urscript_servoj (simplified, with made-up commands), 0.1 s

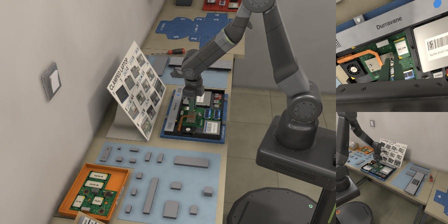R joints -16 35 102 0 44 -168, 479 53 857, 0 0 -100, 7 -100 0, 7. Torso joints 416. Base. Camera -28 1139 1744, 40 -69 -60, -87 -48 -2
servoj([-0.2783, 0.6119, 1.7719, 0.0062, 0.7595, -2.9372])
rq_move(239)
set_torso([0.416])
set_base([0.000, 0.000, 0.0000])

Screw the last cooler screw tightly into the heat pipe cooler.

servoj([-0.2794, 0.6207, 1.7753, 0.0060, 0.7477, -2.9354])
rq_move(244)
set_base([0.000, 0.000, -0.0002])
